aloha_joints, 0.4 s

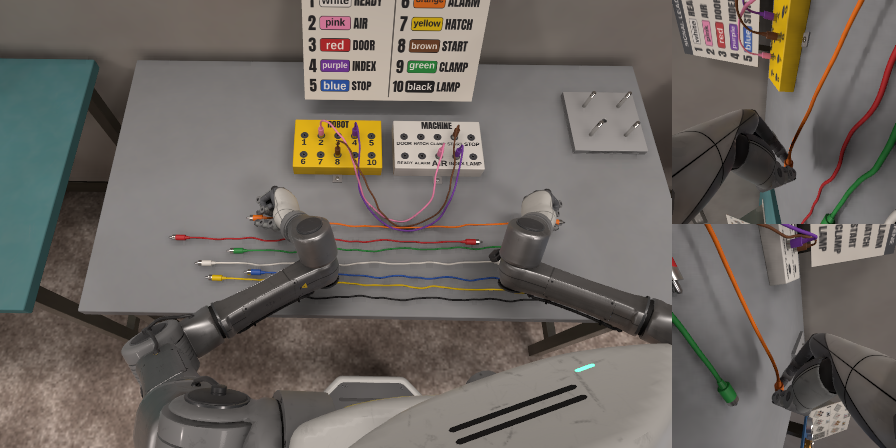R joints 23 48 -64 107 -12 -92 50, 546 -370 57, 2 -73 -68, 100 4 -1, 1, tips 16 38 135, 17 63 136, 7 48 68, -11 47 60. L joints 18 33 -56 103 -24 -96 39, 546 294 58, 4 73 -68, -100 5 0, 1, tips 16 -38 135, 17 -62 136, 7 -48 67, -11 -47 60. Torso joints 892. Base. Camera 107 113 1040, 40 1 -92, 2 -100 0
[0.312, 0.570, -0.969, 1.805, -0.415, -1.672, 0.672, 0.01, 0.016, -0.038, 0.135, 0.017, -0.062, 0.136, 0.007, -0.048, 0.067, -0.011, -0.047, 0.060, 0.397, 0.834, -1.117, 1.865, -0.217, -1.607, 0.865, 0.01, 0.016, 0.038, 0.135, 0.017, 0.063, 0.136, 0.007, 0.048, 0.068, -0.011, 0.047, 0.060, 0.892, 0.000, 0.000, 0.000]

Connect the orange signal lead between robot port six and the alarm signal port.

[0.304, 0.573, -0.966, 1.818, -0.414, -1.671, 0.674, 0.00, 0.018, -0.053, 0.130, 0.019, -0.047, 0.130, 0.007, -0.048, 0.068, -0.011, -0.047, 0.060, 0.391, 0.839, -1.112, 1.881, -0.214, -1.610, 0.866, 0.00, 0.018, 0.053, 0.130, 0.019, 0.048, 0.131, 0.007, 0.048, 0.068, -0.011, 0.046, 0.060, 0.892, 0.000, 0.000, 0.000]
